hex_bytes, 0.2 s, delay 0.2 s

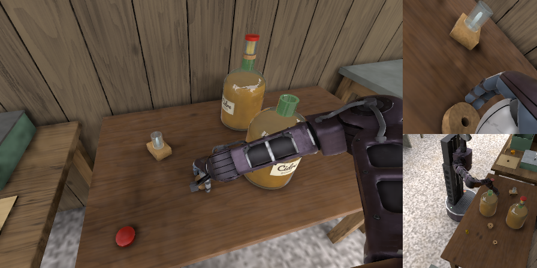R 3 508 355, 0 100 0, -42 0 91, 60, tips 13 3 105, 20 75 105, 5 75 105, -8 34 56, -18 33 50. Base. Head -10 41. Camera 1238, 0 66 75, 100 0 0

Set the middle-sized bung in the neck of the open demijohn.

8008008008008008006B68018218008007CE8007FF7D3800800800800800800800800800800800800
